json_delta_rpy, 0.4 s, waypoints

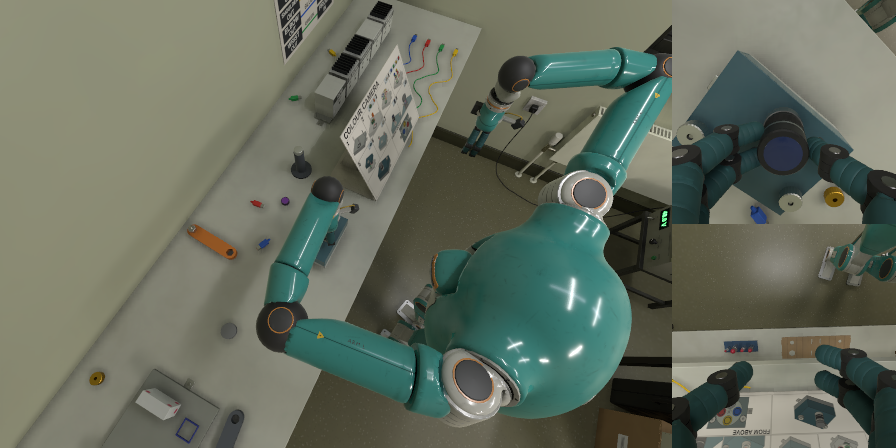R 300 -355 241, -1 0 -100, -25 97 1, 49, tips 0 -34 145, 12 33 147, -12 32 147. L 472 86 119, 0 1 -100, -77 64 0, 31, tips 0 25 145, 12 -24 146, -12 -23 146. Base. Camera 250 337 969, 24 -31 -92, -77 -64 2

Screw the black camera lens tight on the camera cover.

{"right": {"position": {"x": 0.1, "y": 0.2, "z": -0.2}, "thumb": {"thumb_x": 0.0, "thumb_y": -0.3, "thumb_z": 0.0}, "index": {"index_x": 0.0, "index_y": 0.4, "index_z": -0.7}, "middle": {"middle_x": 0.0, "middle_y": 0.3, "middle_z": 0.0}}, "left": {"rotation": {"roll": 0.0, "pitch": 0.0, "yaw": -17.0}, "grip": 0.31, "thumb": {"thumb_x": 0.0, "thumb_y": 4.3, "thumb_z": 0.2}, "index": {"index_x": 0.0, "index_y": -4.6, "index_z": 0.0}, "middle": {"middle_x": 0.0, "middle_y": -5.4, "middle_z": 0.1}}, "base": {"forward": 0.0, "left": -0.1, "turn_left": 0.0}}
